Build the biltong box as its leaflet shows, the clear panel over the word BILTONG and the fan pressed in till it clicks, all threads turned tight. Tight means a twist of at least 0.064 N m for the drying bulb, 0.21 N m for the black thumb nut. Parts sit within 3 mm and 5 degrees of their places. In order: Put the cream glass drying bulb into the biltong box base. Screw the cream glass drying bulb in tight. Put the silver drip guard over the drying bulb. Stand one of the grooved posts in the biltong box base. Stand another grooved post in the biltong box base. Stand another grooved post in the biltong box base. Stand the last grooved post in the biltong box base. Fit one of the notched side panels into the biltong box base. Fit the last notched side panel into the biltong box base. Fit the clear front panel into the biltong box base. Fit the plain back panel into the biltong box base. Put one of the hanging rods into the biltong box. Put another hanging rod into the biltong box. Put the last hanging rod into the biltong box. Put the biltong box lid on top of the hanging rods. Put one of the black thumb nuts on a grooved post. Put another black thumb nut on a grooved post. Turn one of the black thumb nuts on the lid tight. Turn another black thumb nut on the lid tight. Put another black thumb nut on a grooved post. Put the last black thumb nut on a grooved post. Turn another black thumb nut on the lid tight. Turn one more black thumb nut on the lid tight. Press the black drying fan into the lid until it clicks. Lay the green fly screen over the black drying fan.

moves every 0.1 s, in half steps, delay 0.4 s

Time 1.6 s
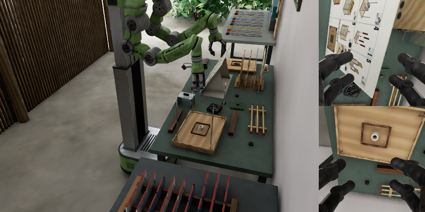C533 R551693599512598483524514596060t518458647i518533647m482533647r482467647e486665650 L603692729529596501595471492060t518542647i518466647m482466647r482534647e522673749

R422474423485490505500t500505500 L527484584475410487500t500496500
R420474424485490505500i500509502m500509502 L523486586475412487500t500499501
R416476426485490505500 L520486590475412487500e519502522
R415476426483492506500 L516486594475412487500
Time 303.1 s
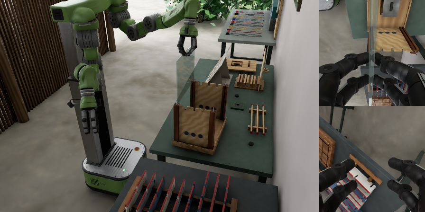C533 R421685495509582443487557581046t518469647i518531647m482531647r482469647e404677594 L533644604488595471591499459000t518506646i518492646m482492646r482506645e488619669

hold
Li500542468
L502502508
L500496508
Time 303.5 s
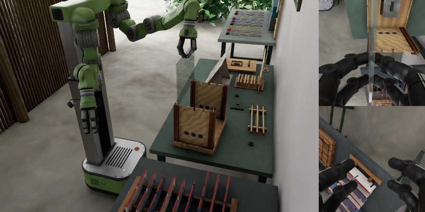C533 R420685495509582443487557581046t518469647i518531647m482531647r482469647e404677594 L532646603488595471591499459000t518506646i518492646m482492646r482506645e488621668

L500490508
L499486506
L499484504
hold
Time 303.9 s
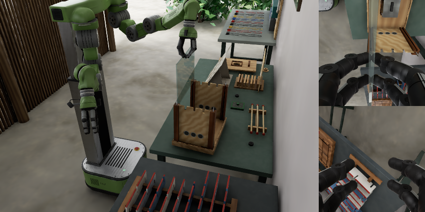C533 R420685495509582443487557581046t518469647i518531647m482531647r482469647e404677594 L532646603489595471591499459000t518506646i518492646m482492646r482506645e488621668

hold
hold
hold
L495494503
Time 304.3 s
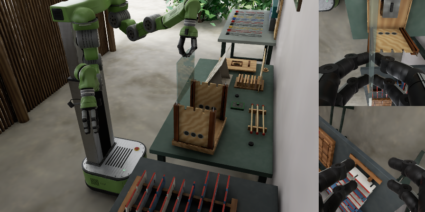C533 R421685495509582443487557581046t518469647i518531647m482531647r482469647e404677594 L533645604488595471591499459000t518506646i518492646m482492646r482506645e488619668

L495494503500498500500
hold
L495496505
hold
